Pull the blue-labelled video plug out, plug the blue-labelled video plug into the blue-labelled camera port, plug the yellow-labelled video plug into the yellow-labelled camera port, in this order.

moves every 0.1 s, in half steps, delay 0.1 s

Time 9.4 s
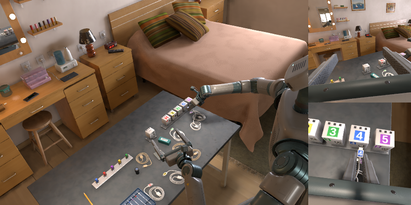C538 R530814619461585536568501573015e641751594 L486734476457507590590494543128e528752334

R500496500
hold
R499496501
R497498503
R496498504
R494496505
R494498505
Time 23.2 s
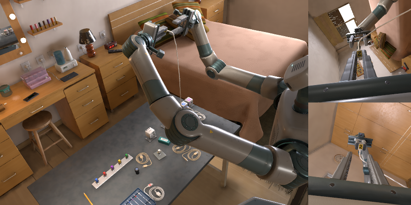C538 R506614530456482412466594498043e569703577 L497611518541517590466594497014e509645398

hold
hold
hold
R503498497
hold
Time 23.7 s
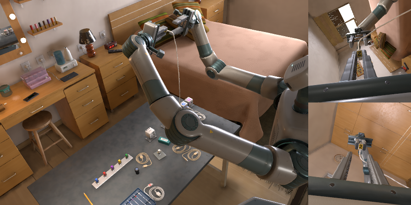C538 R506614530456482412466594498043e569703577 L497611518541517590466594497014e509645398

hold
hold
hold
R493494480500500500493
R481490463500498500486
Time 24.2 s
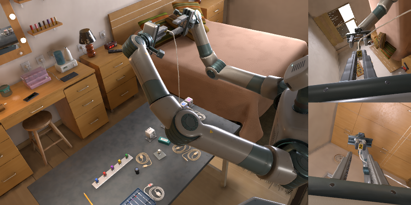C538 R506614530456482412466594498043e569703577 L497610518541517590466594497014e509645398

R471486446e477490475
R467486439
R472488445499500499500
R480490459
R489492475
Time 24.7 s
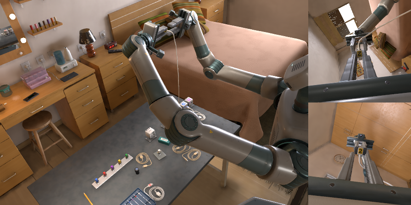C538 R500612521457482411466594497029e565700573 L497611518541517590466594498014e509645398

hold
hold
R503498497500500500471
hold
hold
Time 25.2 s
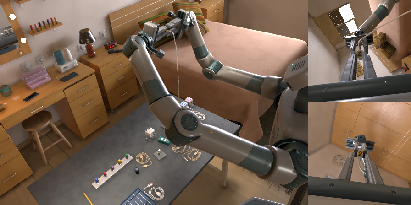C538 R498611518457482412467594497024e563700571 L497611518541517590466594497014e509645398

hold
hold
hold
hold
hold
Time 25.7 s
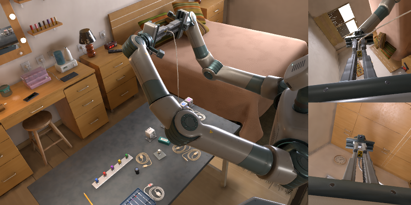C538 R498612518457482412467594497015e563700571 L497610518541517590466594497014e509645398

R506498498
hold
hold
hold
hold
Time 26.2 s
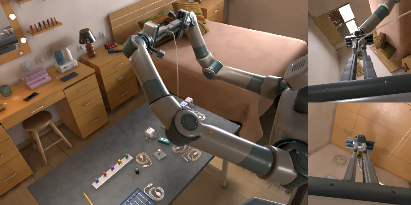C538 R499612518457482412467594497015e563700572 L497610518541517590466594498014e509645398

R503498497
hold
hold
hold
hold
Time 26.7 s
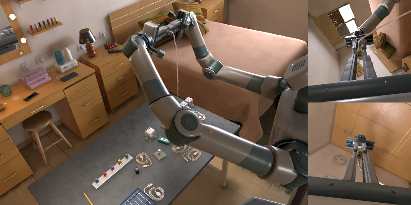C538 R498612518457482412467594497015e563700571 L497611518541517590466594498014e509645398

L502498496500500500521
hold
hold
hold
L503498495
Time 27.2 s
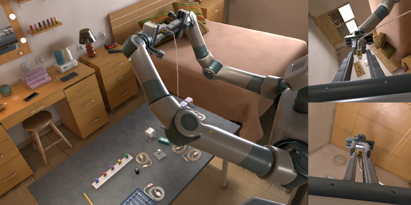C538 R499612518457482412467594497015e563700571 L497610518541517590466594497035e509645398

L494494478
L480490456
L463486426499500501500
R506498498 L453490402497498503500
R522502507504502499500 L451514388490492506500
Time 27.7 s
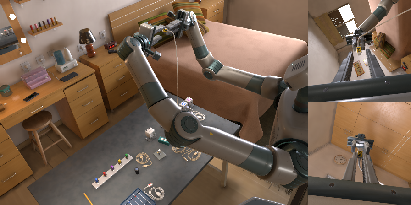C538 R499612518457482412467594497015e563700571 L492609511541517590466594497035e509645395

R544506520509506498500 L459544384485486510500e498506408
R573510537513508494500 L474578395476482516500e505508386
R596514551519510491500 L487604407471478518500e511508377
R614518562522512489500 L496620420466474519500e518508382
R619522568523514487500 L497628425463474519500e525506390
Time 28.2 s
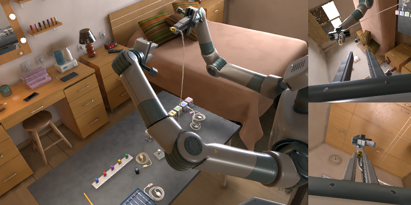C538 R511614525452490413471595506015e570700579 L484622489527533590459589480035e509646374

R619526568523514487500 L499630426463474519500e530502401
R616530571525514486500 L497628425465474521500e534500408
R613542570528514486500 L497630422465474521500e535500416
R606556571529516485500 L497628422465474521500e537498424
R595574571531518483500 L499626421463474519500e538494431
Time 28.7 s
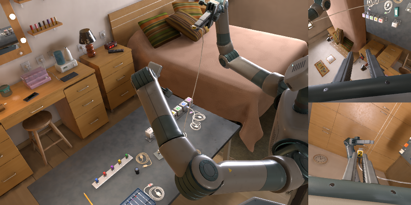C538 R535621539443510419482595525015e591696594 L483650474503557582454574451035e516647351

R581592570532518482500 L499626421463472519500e537492440
R561610566534520481500 L497626422463472519500e536492447
R540626560534520481500 L498626419465472521500e534492457
R518634551532518482500 L498624419465474521500e530492465
R500638545531516483500 L498622416465474521500e526492472
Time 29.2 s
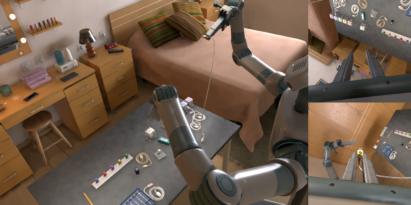C538 R549642554435535433499588547015e613699604 L482677458478574564457551426035e524646337

R485640537529516485500 L498622416463474519500e518492481
R474640531526516485500 L499622418465472518500e512492492
R469640528526516485500 L500618419465474518500e506492500
R467638526525516486500 L500612422468474518500e498494507
R467636526525514486500 L501598429469478517500
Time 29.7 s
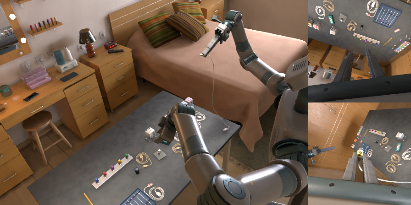C538 R545672561433554449514577563015e626710606 L481703441457582538468525409035e528645332

R467636526526514487500 L501582441475480514500
R466636525525514486500 L501560456481486512500
R466636525525516489500 L502540469487490506500
R467636526523516487500 L502522482493494504500
R467636526525516489500
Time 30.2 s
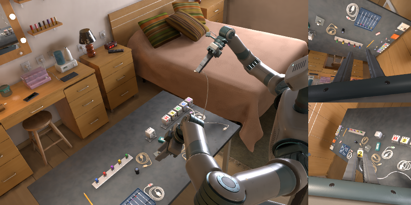C538 R537702567434568467529563573015e633719605 L481718431446582520477508403035e526645334

R469634528525514486500 L503502495
R467634526525514486500
R467634526523516487500
R467634526525516489500
R469634528525516489500
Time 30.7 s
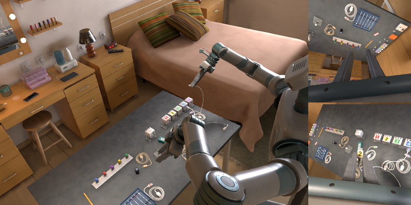C538 R530731574440579486542546578015e636727604 L481719430446582519478508403035e526645335

R470632527525514489500e479552479
R469632528525514489500
R469632528525516489500
R469632528526516487500
R469630528526516487500
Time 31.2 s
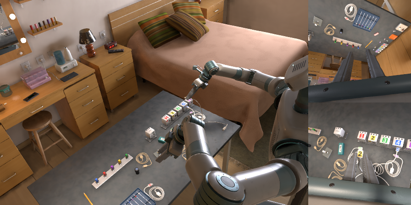C538 R523759580447584507554528580015e633738600 L481719430446582519478508403035e526645335

R470630527525516489500
R472626525522514489500e461558462
R473612524520512490500e463556461
R476598521519512491500
R479586519516510494500
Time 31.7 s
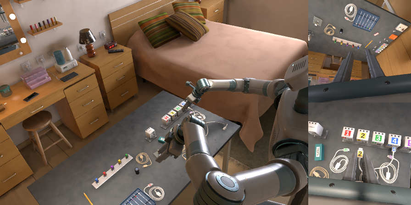C538 R517786586456586525563510577015e626749593 L481719430446582519478508403035e526645335

R481580517513508494500
R481576517510506496500
R481572517507504496500
R481566514
R482556516
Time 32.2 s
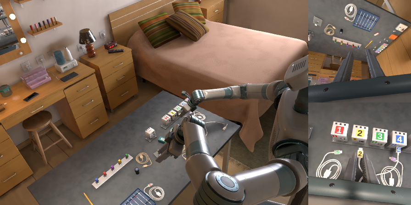C538 R512803590461586534567501574015e621756587 L481719430446582519478508403035e526645335

R482542516
R481528517
R481514517
R482504516
R488498511
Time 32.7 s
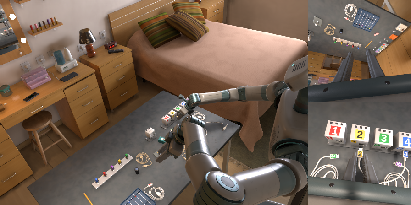C538 R508811594462586535567500574015e618758585 L481719430446582519478508403035e526645335

hold
R499498501
hold
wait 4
R500498500 L503500500
hold
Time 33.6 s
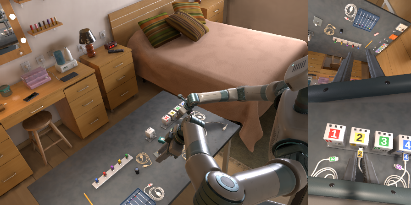C538 R507811595462586535567500574015e617758585 L481719430446582519478508403035e526645335

hold
hold
hold
R503498500501502501500
R503500500503502503500
R501500501
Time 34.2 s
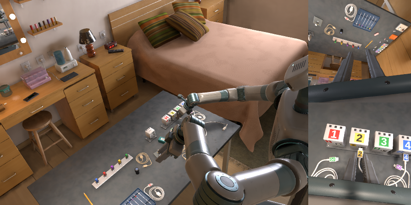C538 R507811595461585535568500573015e617758585 L481719430446582519478508403035e526645335

R500498503
R498498504
R497498505
R494496505
R493496507
